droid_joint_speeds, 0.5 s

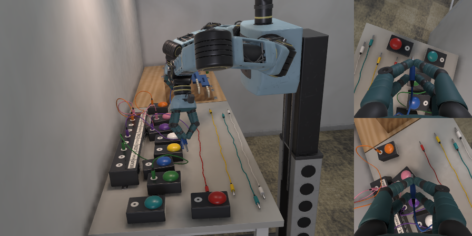R joints 82 72 -89 124 67 -106 -105, 397 -365 244, 1 -45 -89, -91 37 -20, 0, tips 19 -6 130, 19 7 130, -19 13 131, -19 -11 131. L joints 113 44 -120 128 89 -94 -82, 363 229 243, 1 42 -91, 95 29 15, 0, tips 19 7 131, 19 -6 131, -19 -14 131, -19 11 131. Torso joints 842. Base. Camera 355 1197 705, 3 -92 -38, -100 0 -8

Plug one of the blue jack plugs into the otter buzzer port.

[-0.03, -0.48, 0.23, -0.59, 0.20, 0.34, 0.29, 1.00, 0.000, 0.000, 0.000, 0.000, 0.000, 0.000, 0.000, 0.000, 0.000, 0.000, 0.000, 0.000, -0.10, 0.13, 0.21, -0.28, 0.01, 0.40, -0.05, 1.00, 0.000, 0.000, 0.000, 0.000, 0.000, 0.000, 0.000, 0.000, 0.000, 0.000, 0.000, 0.000, 0.000, 0.000, 0.000, 0.000]
